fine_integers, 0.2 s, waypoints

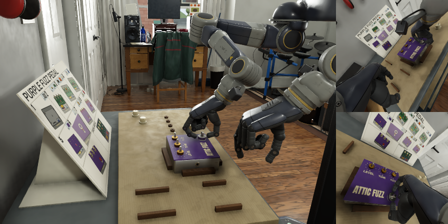R 440 -11 58, -2 1 -100, 93 -38 -3, 15, tips 8 26 107, 19 68 109, 7 45 63, -11 42 56, -22 42 51. L 397 226 131, 2 -1 -100, -91 42 -2, 28, tips 15 -17 124, 15 -76 125, 6 -43 74, -10 -40 66, -21 -39 59. Base. Camera 669 681 405, -17 -93 -34, -99 17 1
43993,-1086,5790,-25877,-17362,177,1541,839,2593,10706,1855,6815,10871,671,4453,6301,-1050,4231,5594,-2218,4209,5116,39747,22593,13115,-16937,26350,-331,2756,1486,-1719,12423,1477,-7624,12548,649,-4327,7443,-963,-3985,6588,-2124,-3869,5924,0,0,0

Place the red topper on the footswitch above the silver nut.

43974,-1097,5780,-25884,-17354,184,1822,1482,2398,10607,1757,7011,10772,670,4388,6944,-1049,4060,6170,-2121,3957,5582,39726,22603,13122,-16933,26346,-322,2746,1504,-1779,12444,1476,-7627,12548,649,-4331,7457,-968,-3976,6585,-2100,-3869,5926,-8,7,0
